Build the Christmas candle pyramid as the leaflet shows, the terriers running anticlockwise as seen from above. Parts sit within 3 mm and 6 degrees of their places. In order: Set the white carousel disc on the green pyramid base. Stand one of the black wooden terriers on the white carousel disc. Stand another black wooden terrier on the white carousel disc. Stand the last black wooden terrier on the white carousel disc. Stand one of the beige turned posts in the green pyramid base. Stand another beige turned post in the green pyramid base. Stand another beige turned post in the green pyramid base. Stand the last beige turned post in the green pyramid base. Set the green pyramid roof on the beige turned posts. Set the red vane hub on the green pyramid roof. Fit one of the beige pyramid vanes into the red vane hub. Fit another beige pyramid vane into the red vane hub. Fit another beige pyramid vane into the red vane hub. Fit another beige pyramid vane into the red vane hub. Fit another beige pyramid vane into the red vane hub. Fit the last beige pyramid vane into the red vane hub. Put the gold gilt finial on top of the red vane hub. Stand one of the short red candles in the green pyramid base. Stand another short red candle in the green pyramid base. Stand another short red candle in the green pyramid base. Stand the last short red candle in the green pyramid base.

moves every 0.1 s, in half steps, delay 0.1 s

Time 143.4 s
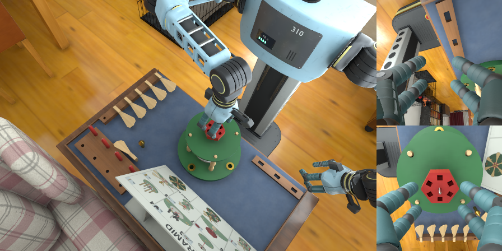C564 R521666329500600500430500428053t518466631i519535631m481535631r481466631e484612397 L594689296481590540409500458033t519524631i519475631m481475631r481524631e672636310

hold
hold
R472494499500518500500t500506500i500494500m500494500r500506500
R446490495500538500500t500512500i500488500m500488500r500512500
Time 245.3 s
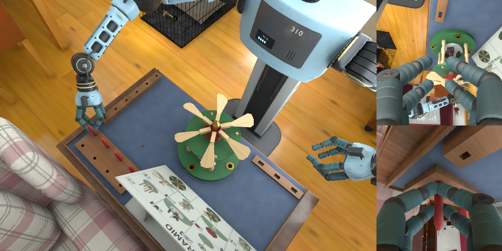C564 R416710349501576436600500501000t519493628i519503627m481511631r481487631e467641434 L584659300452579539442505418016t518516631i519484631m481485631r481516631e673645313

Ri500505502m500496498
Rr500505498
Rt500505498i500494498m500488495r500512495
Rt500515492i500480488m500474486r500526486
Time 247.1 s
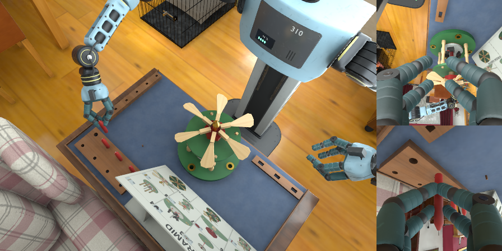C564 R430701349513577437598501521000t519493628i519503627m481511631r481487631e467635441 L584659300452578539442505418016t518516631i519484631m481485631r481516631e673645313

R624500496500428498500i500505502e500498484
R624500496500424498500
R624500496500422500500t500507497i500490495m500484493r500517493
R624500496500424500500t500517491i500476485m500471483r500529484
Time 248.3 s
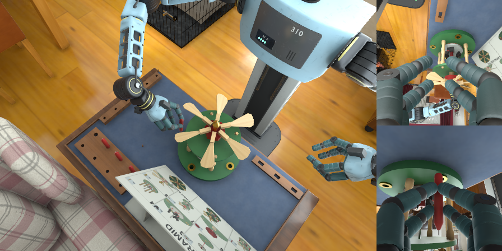C564 R493701347562577488519500598001t519490629i519507628m481512631r481486631e468636426 L585660300452578539442505418016t518516631i519484631m481485631r481516631e673645313

R524504500t500518491i500476485m500471483r500529484
R506504502t500520488i500472480m500465477r500535478
Rt500514492i500480487m500471483r500529483 L500498502
Rt500507497i500489494m500480490r500520491
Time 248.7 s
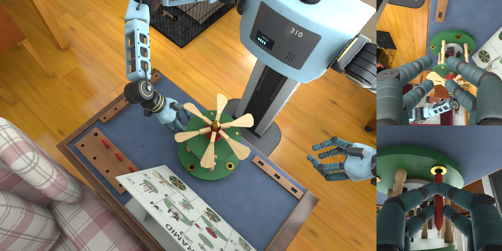C564 R499702346563577490516500599000t519493628i519503627m481511631r481487631e468635424 L585660300452578539442505418016t518516631i519484631m481485631r481516631e673646312

Rt500501500i500498499m500489495r500511496
Rt500496502i500505503m500496499r500504499
Rt500496501i500505502
hold
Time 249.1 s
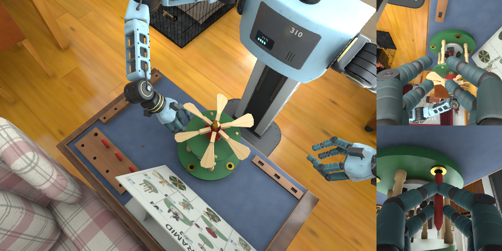C564 R499702346563577489516500599000t519491629i519505628m481512631r481486631e468635425 L585659300452578539442505418016t518516631i519484631m481485631r481516631e673646312

Rt500508496i500489494m500482491r500518492
Rt500518491i500475484m500470482r500530483
Rt500521488i500471480m500465476r500535477
Rt500514493i500480487m500471483r500529483
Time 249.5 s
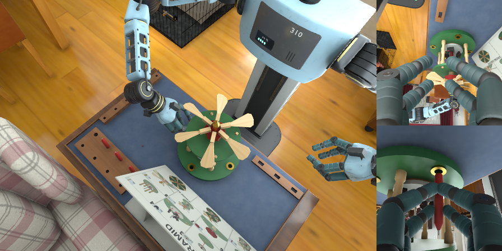C564 R499702346563577489516500599000t519493628i519504627m481511631r481487631e468635425 L585660300452578539442505418016t518516631i519484631m481485631r481516631e673646312

Rt500507497i500489494m500480490r500520490
Rt500501500i500498499m500489495r500511495
Rt500496502i500505503m500496499r500504499
Ri500505502
Ri500503501r500505498
Rt500509496i500487493m500481491r500519491
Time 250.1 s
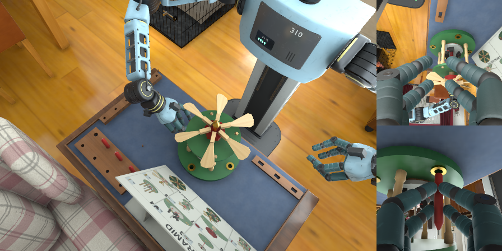C564 R499702346563577489516500599002t519490630i519507629m481512631r481486631e468635425 L585660300452578539442505418016t518516631i519484631m481485631r481516631e673646312

Rt500519490i500474483m500469481r500531482
Rt500520488i500472480m500465476r500535477
Rt500513492i500481487m500472483r500528484
Rt500506497i500490495m500481491r500519491
Rt500499500i500499500m500490496r500510496
Rt500496502i500505503m500496499r500504499
Ri500505502
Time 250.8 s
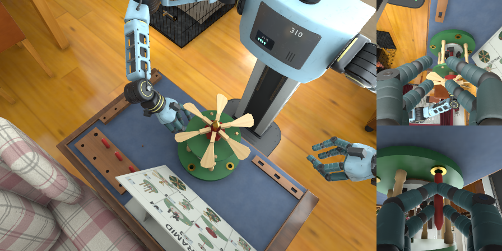C564 R499702346563577489516500599000t519492628i519504627m481511631r481487631e468635425 L585660300452578539442505418016t518516631i519484631m481485631r481516631e673646312

Rm500495498
Rt500508496i500490494m500483492r500517492
Rt500517491i500476485m500471483r500529484
Rt500520488i500472479m500465476r500536477
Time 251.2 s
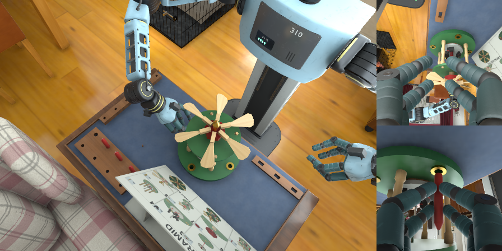C564 R499702346563577489516500599000t519491629i519506628m481511631r481486631e468635425 L585660300452578539442505418016t518516631i519484631m481485631r481516631e673646312

Rt500514492i500480487m500471482r500529483
Rt500507497i500489494m500480490r500520490
Rt500501500i500499499m500489495r500511495
Rt500496502i500506502m500496498r500504498
Ri500505502
hold
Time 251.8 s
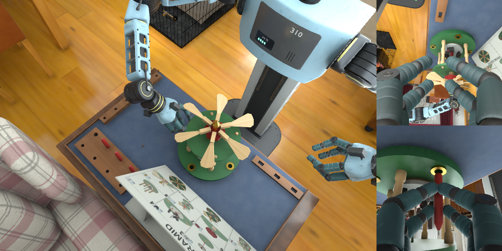C564 R499702346563577489516500599000t519491629i519506628m481512631r481486631e468635425 L585660300452578539442505418016t518516631i519484631m481485631r481516631e673646312

Rt500507497i500490495m500484493r500517493
Rt500517491i500476485m500471483r500529484
Rt500521488i500471480m500465477r500535478
Rt500513493i500481489m500472484r500528485
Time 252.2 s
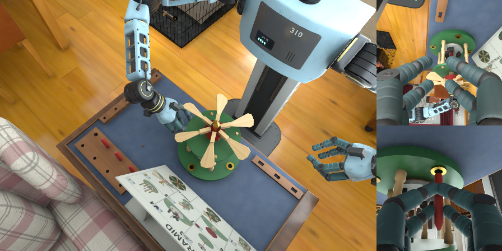C564 R499702346563577489516500599000t519493628i519503626m481511631r481487630e468635425 L585660300452578539442505418016t518516631i519484631m481485631r481516631e673646312

Rt500507497i500490495m500481490r500519491
Rt500500501i500499500m500490496r500510496
Rt500496502i500505503m500496499r500504499
Ri500505502
Ri500503501m500495498
Rt500507497i500491496m500485493r500515494
Rt500517491i500477486m500472484r500528485
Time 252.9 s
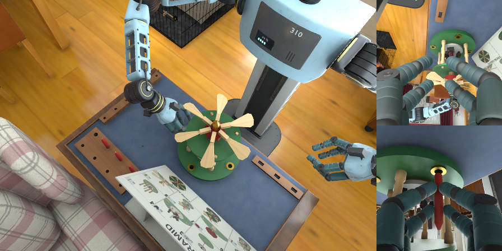C564 R499702346563577489516500599002t519489630i519508629m481512631r481486631e468635425 L585660300452578539442505418016t518516631i519484631m481485631r481516631e673646312

Rt500521487i500471479m500465476r500536477
Rt500515492i500479486m500471482r500530482
Rt500508496i500487493m500479489r500521489
Rt500501500i500497499m500488495r500512495
Rt500496502i500505502m500496499r500504499
hold
Rm500495498r500505498
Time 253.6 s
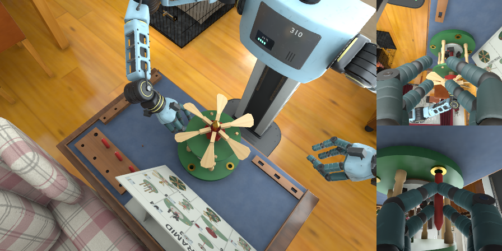C564 R499702346563577489516500599000t519491629i519505628m481512631r481486631e468635425 L585660300452578539442505418016t518516631i519484631m481485631r481516631e673646312

Rt500507497i500490495m500483493r500517493
Rt500517491i500476485m500471483r500529483
Rt500520488i500471480m500465476r500536477
Rt500514492i500480487m500471482r500529483
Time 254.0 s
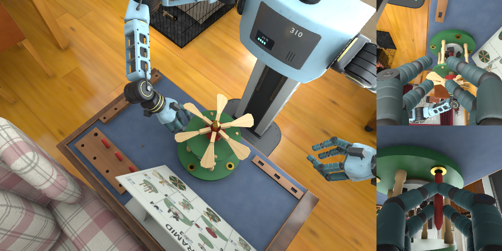C564 R499702346563577489516500599000t519493629i519504627m481511631r481487631e468635425 L585660300452578539442505418016t518516631i519484631m481485631r481516631e673646312

Rt500507497i500489494m500480490r500520490
R502502502t500501500i500498499m500489495r500511495
R502504500t500496501i500505502m500496498r500504498
R502504500t500496501i500505502
R500504502
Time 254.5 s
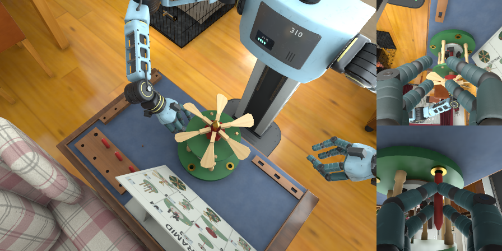C564 R499703346563577489516500599000t519490629i519506628m481512631r481486631e468635424 L585659300452578539442505418016t518516631i519484631m481485631r481516631e673646312

R500506502t500508497i500490495m500484493r500517493
R500510504t500518491i500476485m500471483r500529484
R500514502t500521487i500471479m500465476r500536477
R500518502t500514493i500480487m500471483r500529484
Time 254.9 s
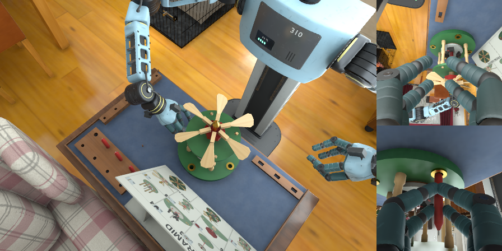C564 R499704346563577489516500599000t519493628i519503627m481511631r481487631e468636424 L585660300452578539442505418016t518516631i519484631m481485631r481516631e673646312

R500522502t500507497i500489494m500480490r500520490
R502522502t500501500i500498499m500489495r500511495
R502516502t500496502i500505503m500496499r500504499
Ri500504502
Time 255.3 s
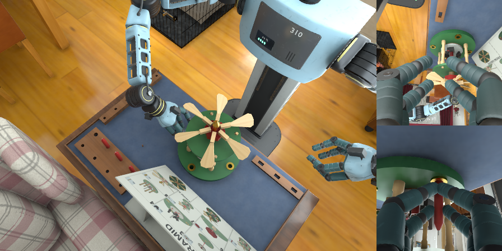C564 R499708346563577490516500599000t519492629i519505627m481511631r481486631e468638423 L585660300452578539442505418016t518516631i519484631m481485631r481516631e673646312

hold
Rt500507497i500490495m500484493r500517493
Rt500517491i500476485m500471483r500529484
Rt500521487i500472479m500465476r500535477
Rt500513492i500481487m500472483r500528484
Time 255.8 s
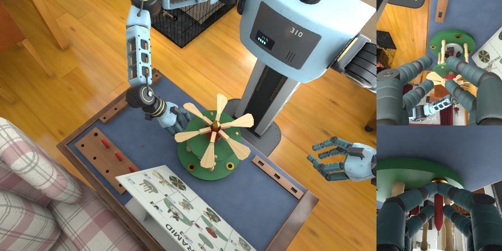C564 R499709346563577489516500599000t519493629i519504627m481511631r481487631e469638423 L585660300452578539442505418016t518516631i519484631m481485631r481516631e673646312

Rt500507497i500490494m500481490r500519491
Rt500500501i500499500m500490496r500510496
Rt500496502i500505502m500496499r500504499
Ri500505502
Rt500500499i500501500m500492497r500508497
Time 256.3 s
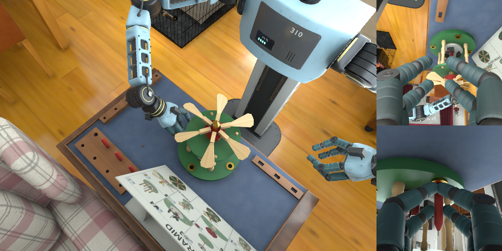C564 R499709346563577489516500599000t519491630i519505628m481512631r481486631e469638423 L585659300452578539442505418016t518516631i519484631m481485631r481516631e673646312

Rt500511494i500485491m500478489r500522489
Rt500520489i500473482m500467479r500533480
Rt500519489i500473481m500465476r500535477
Rt500512494i500482489m500473484r500527485
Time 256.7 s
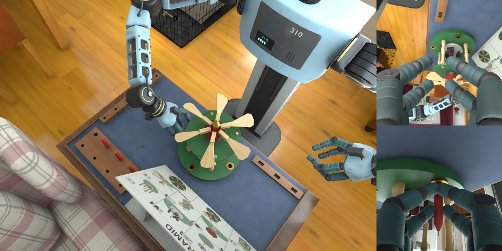C564 R499709346563577489516500599000t519493628i519503626m481510631r481487631e469638423 L585660300452578539442505418016t518516631i519484631m481485631r481516631e673646312

Rt500505497i500491495m500482491r500519491
Rt500499501i500501501m500491497r500509497
Rt500495502i500506502m500496498r500504498
Ri500505502m500496498r500504499
Rt500499500i500501500m500492497r500508497
Rt500511495i500485492m500478490r500522490
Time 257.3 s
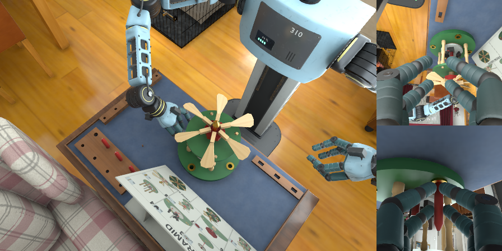C564 R499709346563577489516500599003t519489630i519508628m481512631r481486631e469638423 L585660300452578539442505418016t518516631i519484631m481485631r481516631e673646312

Rt500521489i500472482m500467480r500533480
Rt500518490i500475483m500467479r500534479
Rt500511494i500484490m500475485r500526486
Rt500504498i500494496m500484492r500517492
Rt500498501i500503501m500493497r500507497
Rt500496502i500506503m500496499r500504499
hold
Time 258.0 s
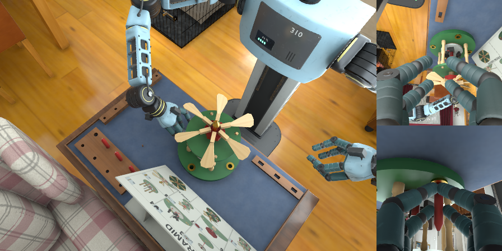C564 R499709346563577489516500599000t519491629i519505627m481511631r481486631e469638423 L585659300452578539442505418016t518516631i519484631m481485631r481516631e673646312

Rt500504498i500494497m500487494r500514494
Rt500515492i500479487m500474485r500527485
Rt500521488i500470479m500465476r500536477
Rt500515492i500478486m500470481r500531482
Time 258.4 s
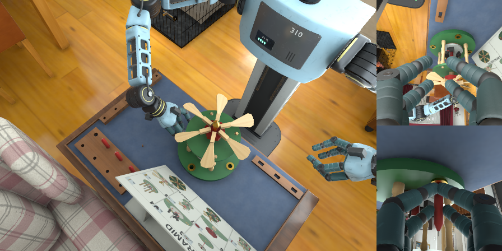C564 R499709346563577489516500599000t519493628i519503626m481511630r481487630e469638423 L585660300452578539442505418016t518516631i519484631m481485631r481516631e673646312

Rt500508496i500487493m500478489r500522489
Rt500502500i500497499m500487495r500513495
Rt500496503i500505503m500496499r500504499
Rt500496502i500505502
Rm500495498
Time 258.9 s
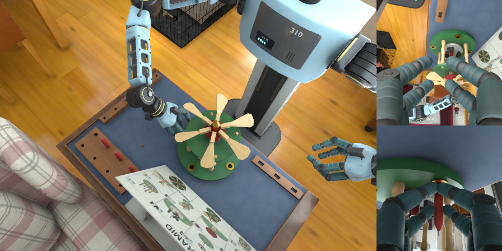C564 R500709346563577489516500599000t519490630i519506628m481512631r481486631e469638423 L585659300452578539442505418016t518516631i519484631m481485631r481516631e673646312

Rt500506497i500493496m500486494r500514494
Rt500516492i500478487m500473485r500527486
Rt500522487i500471479m500465476r500535477
Rt500515491i500478486m500470481r500530482
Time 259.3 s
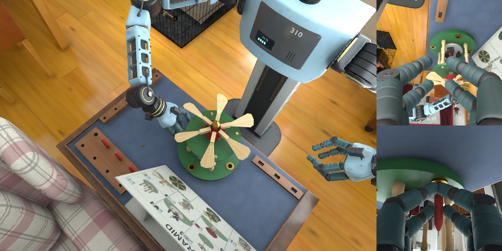C564 R499709346563577489516500599000t519493628i519503626m481511631r481487631e469638423 L585660300452578539442505418016t518516631i519484631m481485631r481516631e673646312

Rt500509496i500487493m500478489r500522489
Rt500502499i500496498m500487494r500513494
Rt500496502i500505503m500496499r500504499
Ri500505502
Rm500495498
Rt500507497i500490495m500484493r500517493
Rt500517491i500476485m500471483r500529484
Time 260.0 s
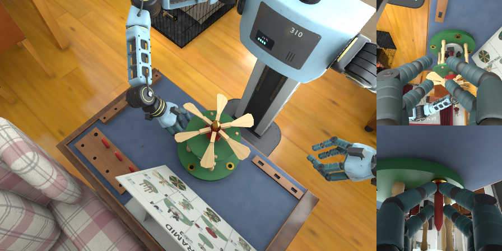C564 R499709346563577489516500599002t519490630i519508629m481512631r481486631e469638423 L585659300452578539442505418016t518516631i519484631m481485631r481516631e673646312

Rt500520487i500472479m500465476r500535476
Rt500515491i500479485m500470481r500530481
Rt500508496i500488493m500478488r500522489
Rt500502500i500497499m500487495r500512495
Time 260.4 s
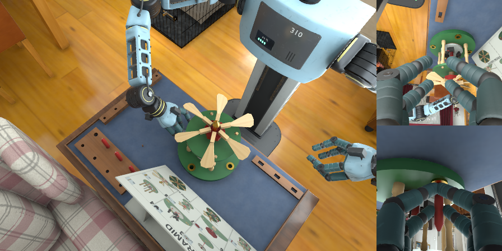C564 R499709346563577489516500599000t519493628i519503626m481511631r481488631e469638423 L585660300452578539442505418016t518516631i519484631m481485631r481516631e673646312

Rt500496502i500506502m500496498r500504498
Rr500504498
Rt500497501
Rt500508496i500489494m500482491r500518492
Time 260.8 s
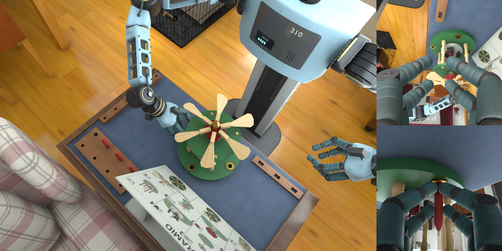C564 R499709346563577489516500599002t519490630i519508628m481512631r481486631e469638423 L585660300452578539442505418016t518516631i519484631m481485631r481516631e673646312

Rt500518490i500475485m500470482r500530483
Rt500521488i500471481m500465477r500535478
Rt500514492i500479487m500471482r500529483
Rt500508497i500489494m500479490r500521490
Rt500501500i500498499m500488495r500512495
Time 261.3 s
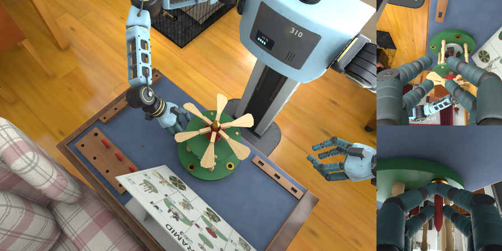C564 R500709346563577489516500599000t519493628i519503626m481511630r481487630e469638423 L585660300452578539442505418016t518516631i519484631m481485631r481516631e673646312

Rt500496502i500505503m500496499r500504499
hold
Rt500499501i500502501m500494498r500506498
Rt500510495i500487492m500480490r500521490
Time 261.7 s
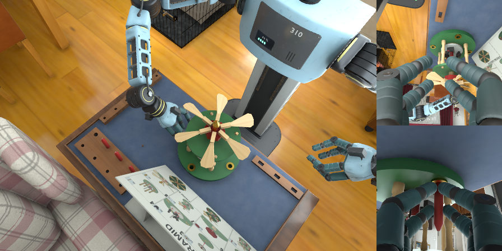C564 R500709346563577489516500599001t519489630i519507629m481512631r481486631e469638423 L585659300452578539442505418016t518516631i519484631m481485631r481516631e673646312

Rt500520489i500474482m500468480r500532481
Rt500519488i500474481m500466477r500535478
Rt500511494i500483490m500474485r500526486
Rt500505498i500492496m500483492r500517492
Rt500498501i500502501m500492497r500508497
Rt500496502i500506503m500496499r500504499
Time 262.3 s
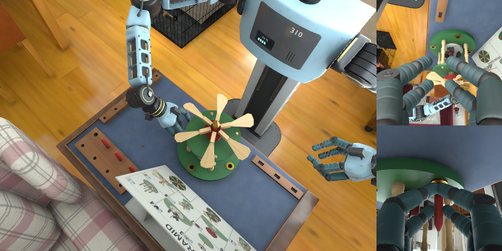C564 R500709346563577489516500599000t519492628i519504627m481511631r481487631e469638423 L585659300452578539442505418016t518516631i519484631m481485631r481516631e673646312

Ri500505502
Rt500500501i500501501m500494498r500506498
Rt500511495i500485492m500480490r500521490
Rt500520489i500472482m500468480r500532481
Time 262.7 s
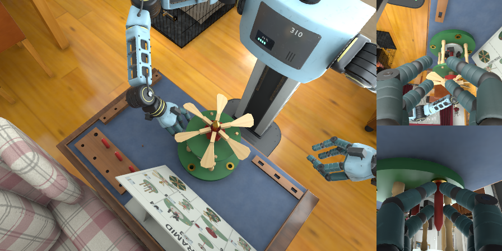C564 R499709346563577489516500599001t519490630i519507628m481512631r481486631e469638423 L585660300452578539442505418016t518516631i519484631m481485631r481516631e673646312

Rt500519488i500473481m500466477r500534478
Rt500512494i500482489m500474485r500526486
Rt500505498i500492496m500483492r500517492
Rt500498501i500501501m500492497r500508497
Rt500496502i500505502m500496499r500504499
Rt500497501
Rt500499500i500502501m500494498r500506498
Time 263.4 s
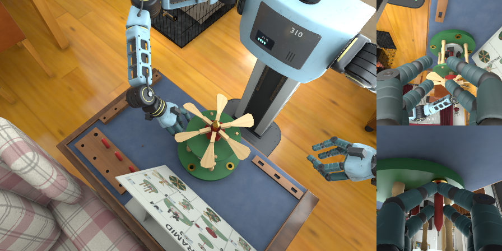C564 R500709346563577489516500599000t519491630i519505628m481512631r481486631e469638423 L585659300452578539442505418016t518516631i519484631m481485631r481516631e673646312

Rt500510495i500486492m500480490r500521490
Rt500520489i500473482m500468480r500532481
Rt500517490m500468480r500532481
R500498504t500504497i500492494m500482490r500518490
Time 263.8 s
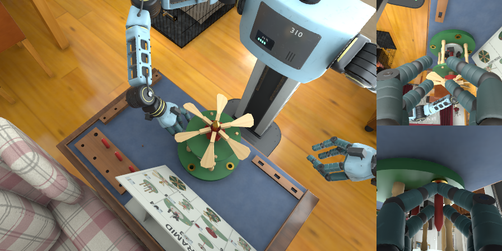C564 R499709346563577489516500599000t519493628i519503627m481511631r481487631e469638423 L585660300452578539442505418016t518516631i519484631m481485631r481516631e673646312

R498496504t500486502i500515502m500503498r500498498
Rt500477503i500526504m500514500r500488500
R494492502t500480503i500525505m500515501r500487501
R484480504t500490501i500515502
